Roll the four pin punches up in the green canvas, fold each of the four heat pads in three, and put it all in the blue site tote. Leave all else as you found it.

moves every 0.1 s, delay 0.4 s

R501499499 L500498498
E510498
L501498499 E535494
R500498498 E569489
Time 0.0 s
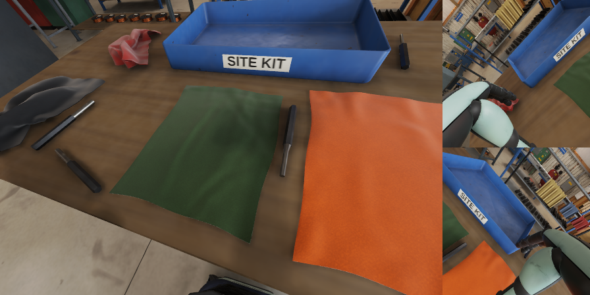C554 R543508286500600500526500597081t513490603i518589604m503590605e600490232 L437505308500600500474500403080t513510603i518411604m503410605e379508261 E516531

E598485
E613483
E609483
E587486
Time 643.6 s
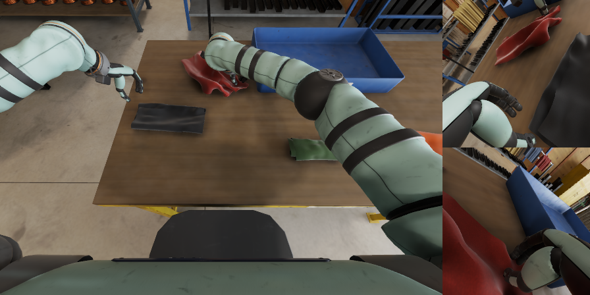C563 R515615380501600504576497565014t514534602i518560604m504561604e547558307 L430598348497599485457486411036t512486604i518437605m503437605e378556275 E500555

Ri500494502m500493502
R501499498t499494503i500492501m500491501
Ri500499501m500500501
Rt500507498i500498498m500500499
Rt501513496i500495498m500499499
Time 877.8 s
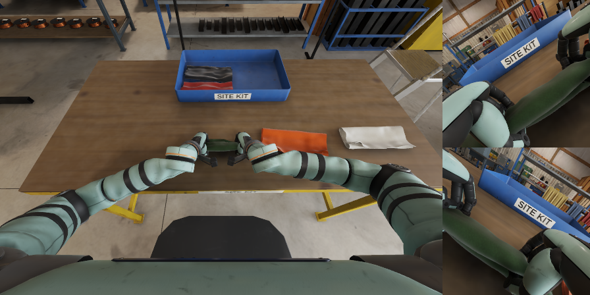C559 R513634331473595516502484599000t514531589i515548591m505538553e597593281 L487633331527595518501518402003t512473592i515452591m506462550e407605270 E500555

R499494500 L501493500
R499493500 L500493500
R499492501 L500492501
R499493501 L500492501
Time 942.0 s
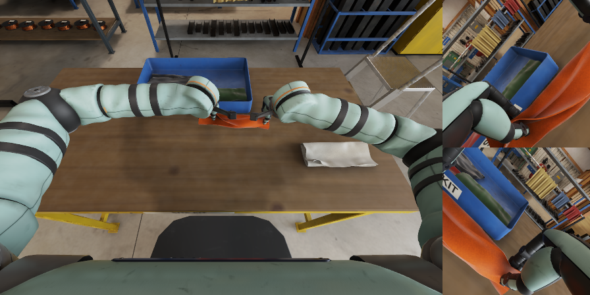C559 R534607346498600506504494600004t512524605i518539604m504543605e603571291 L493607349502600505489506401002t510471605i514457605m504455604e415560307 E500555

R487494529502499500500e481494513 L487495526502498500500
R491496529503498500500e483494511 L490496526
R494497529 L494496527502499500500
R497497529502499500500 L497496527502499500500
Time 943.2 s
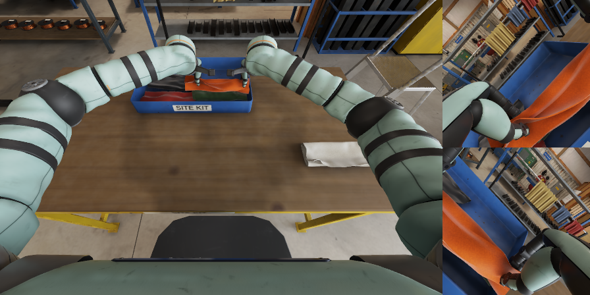C559 R521602386498599512498488599004t513524605i518539604m504543605e577565306 L479602387503599512496512401002t510471605i514457605m504455604e420557309 E500555

L501498504
R501498500 L501498500501500500500
R501498499
R501498499501500500500
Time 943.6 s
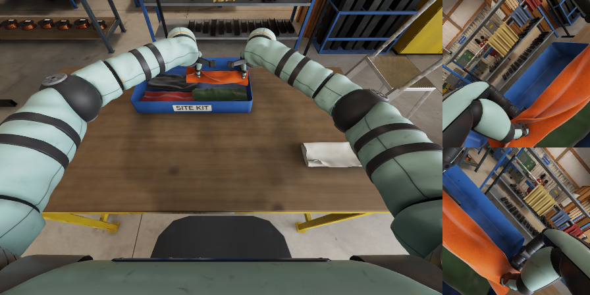C559 R521602397497599514497486599004t513524605i518539604m504543605e570563308 L479602397503599514497514401002t510471605i514457605m504455604e428556310 E500555

hold
hold
hold
hold
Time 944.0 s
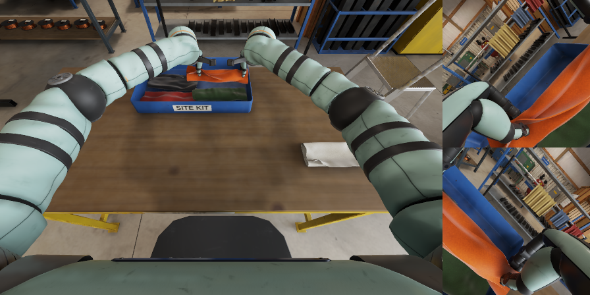C559 R521602399497599515497485599004t513524605i518539604m504543605e568562309 L479601399503599515497515401002t510471605i514457605m504455604e430556311 E500555

R501499497 L500498497
hold
R501498498
hold
hold
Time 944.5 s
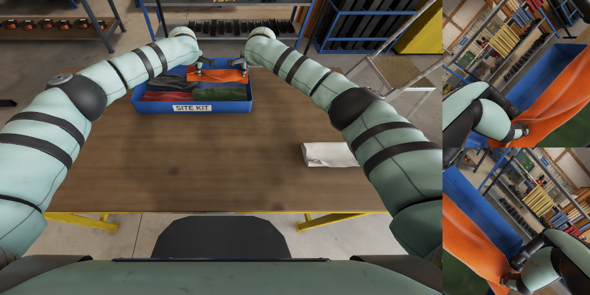C559 R521602399497599516497484599004t513524605i518539604m504543605e568562309 L479602399503599515497515401002t510471605i514457605m504455604e430556311 E500555

L500498499
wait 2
R500497498e499500502 Le500502501
Re501502503 L499497498
Re501505503 Le499505503
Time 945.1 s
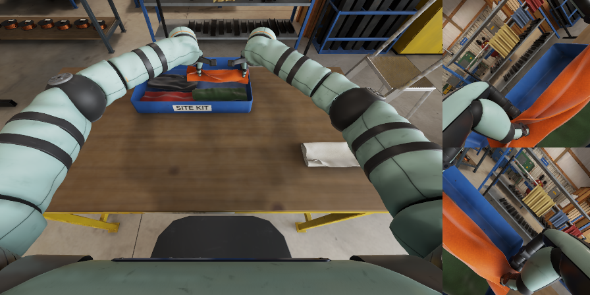C559 R521602398497599516497484599004t513524605i518539604m504543605e569563309 L479602399503599515497515401002t510471605i514457605m504455604e430556311 E500555

Re501506503 Le499505503
Re501507504 L500497498e498506503
Re502508504 Le498507504
Re502509505 Le498508505
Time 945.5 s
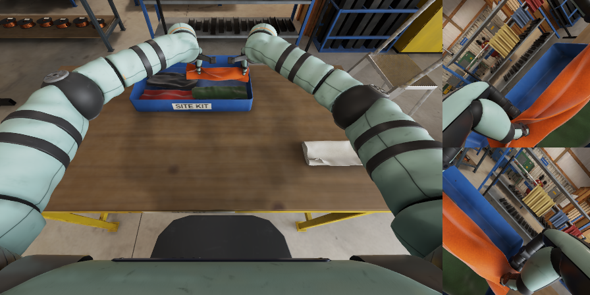C559 R521599398497599516497484599004t513524605i518539604m504543605e569561309 L479599398503599515497515401002t510471605i514457605m504455604e429555311 E500555

R500496499e503510506 Le497510505
Re503511507 Le497511506
Re503512507 Le497511506
Re503512507 L500496499e497511506
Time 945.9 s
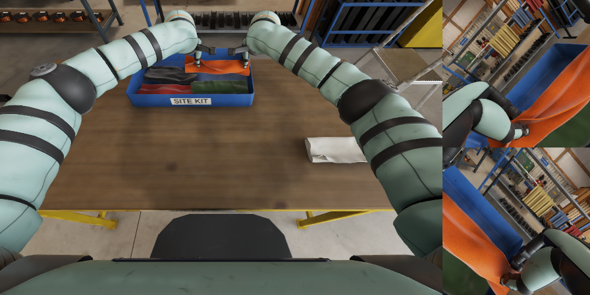C560 R521594395497599516497484599004t513524605i518539604m504543605e571559308 L479594395503599515497515401002t510471605i514457605m504455604e427552310 E500555

Re503513508 Le497512507
Re503514508 Le496513507
R501497498e502514509 Le497513508
Re502514509 Le497513508
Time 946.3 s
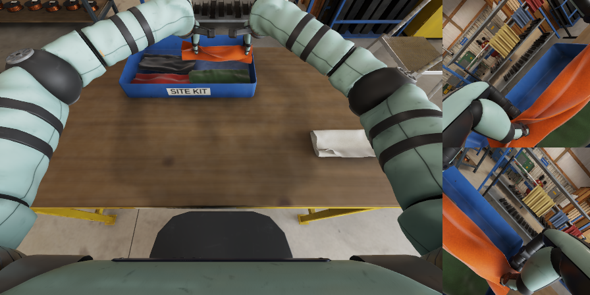C562 R521585392497599516497484599004t513524605i518539604m504543605e573554306 L479585391503599515497515401002t510471605i514457605m504455604e424547308 E500555

R500497498e501514509 Le497514508
Re501514509 L499497498e498514508
Re500514509 Le499513508
Re500513509 Le499513508
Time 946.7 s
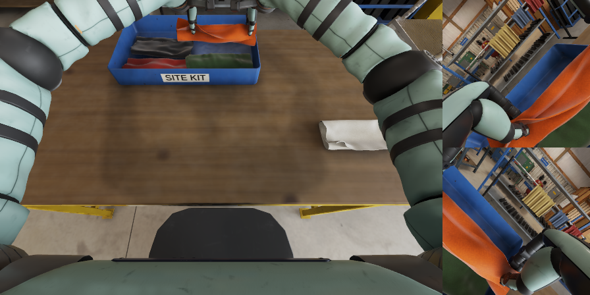C565 R521573386497599516497484599004t513524605i518539604m504543605e575549304 L479573386503599515497515401002t510471605i514457605m504455604e422541306 E500555

Re500513510 Le500513508
Re499514510 Le500514509
Re499514510 Le500514509
Re499514510 Le501514509
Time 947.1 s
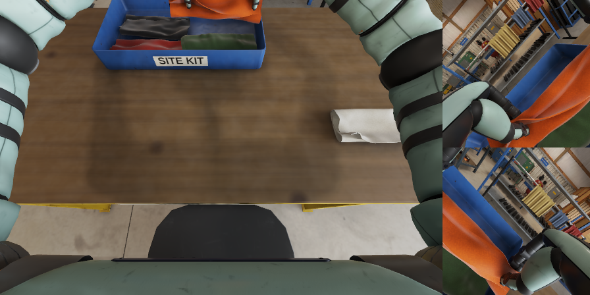C568 R521562380497599516497484599004t513524605i518539604m504543605e577544302 L479562380503599515497515401002t510471605i514457605m504455604e420535303 E500555

Re498514510 L500498498e501514509
R500498498e498513510 Le502514509
R500499498e498513510 Le502514509
Re497514511 L500499499e502514509
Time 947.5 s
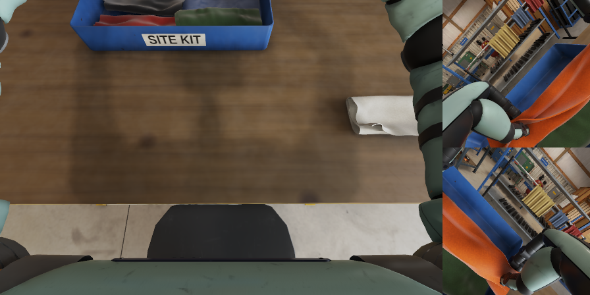C571 R521549373497599516497484599004t513524605i518539604m504543605e577538300 L479549373503599515497515401002t510471605i514457605m504455604e419529300 E500555

Re497512509 Le503513508
Re497509507 Le503511507
R500498498e497507506 Le502508505
R500500498e497508505 L500500498
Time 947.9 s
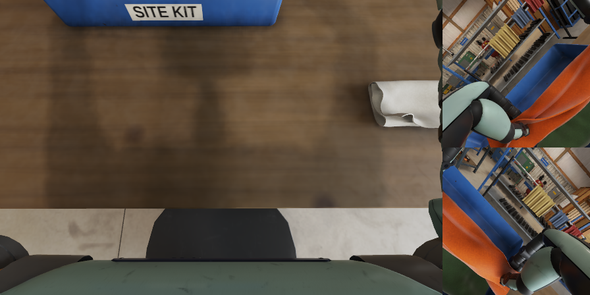C574 R521537366497599516497484599004t513524605i518539604m504543605e577531297 L479537366503599515497515401002t510471605i514457605m504455604e418522297 E500555

Re497507504 Le503508504
L500500499
R500501499
Re498504502 Le502504502
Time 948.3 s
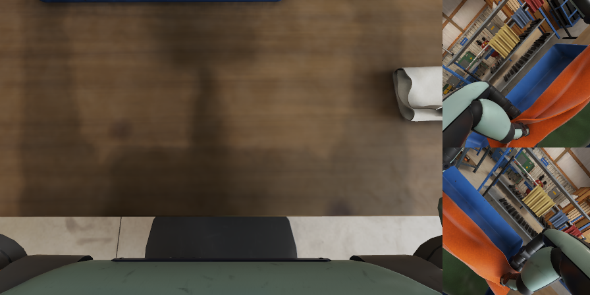C577 R521528361497599516497484599004t513524605i518539604m504543605e577525296 L479528362503599515497515401002t510471605i514457605m504455604e419517294 E500555

hold
hold
hold
hold
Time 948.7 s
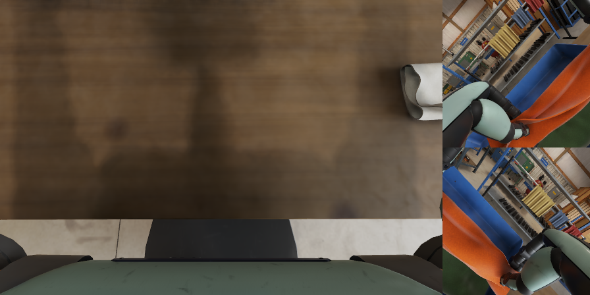C578 R521526361497599516497484599004t513524605i518539604m504543605e577525296 L479526361503599515497516401002t510471605i514457605m504455604e419516294 E500555

hold
hold
Re504493498
Re508482495
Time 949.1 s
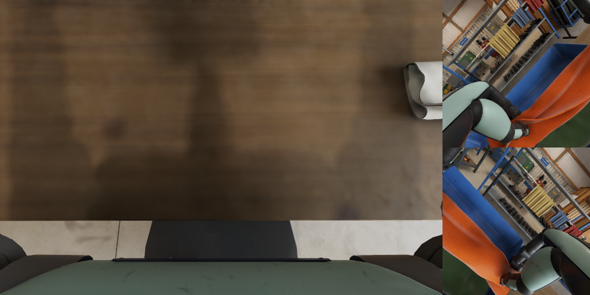C578 R521525360497599516497484599004t513524605i518539604m504543605e577524295 L479525360503599515497515401002t510471605i514457605m504455604e419516294 E500555

R501498498500499500500e509479493
R500498498e506478493
Re504479493
R501499499
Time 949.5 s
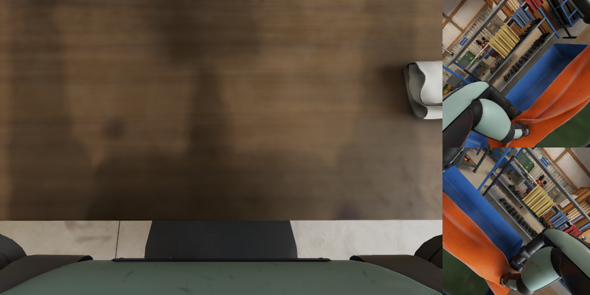C578 R521525360498599516497484599004t513524605i518539604m504543605e578522295 L479525360503599515497515401002t510471605i514457605m504455604e419515294 E500555

hold
hold
hold
hold
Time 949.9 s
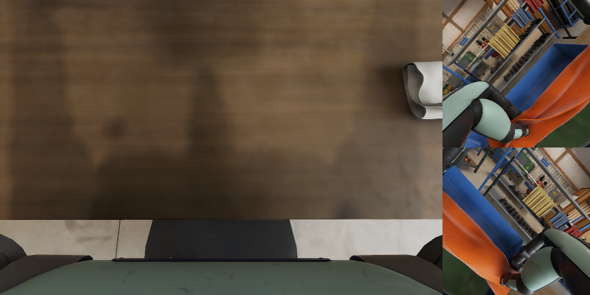C578 R521526360498599516497484599004t513524605i518539604m504543605e581512291 L479525360503599515497515401002t510471605i514457605m504455604e419516294 E500555

R500498503 L499498502
R500499508501500500500 L499499508501500500500
R500500513 L500500513
R500501516501501500500 L500501515502500500500
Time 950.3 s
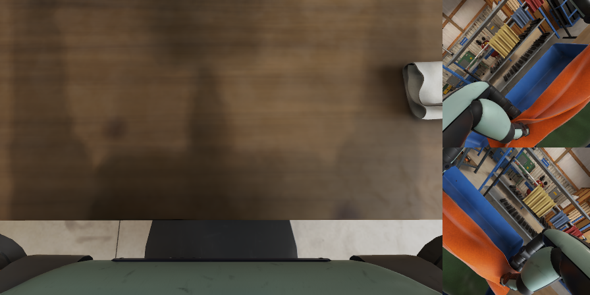C578 R521526360497599516496484599004t513524605i518539604m504543605e582512291 L479526360503599515497515401002t510471605i514457605m504455604e419516294 E500555

R500502516502501500500 L499502516
R500502515502500500500 L499502516502500500500
R500502515502500500500 L499503515502500500500
R500503515502500500500 L499503515502500500500
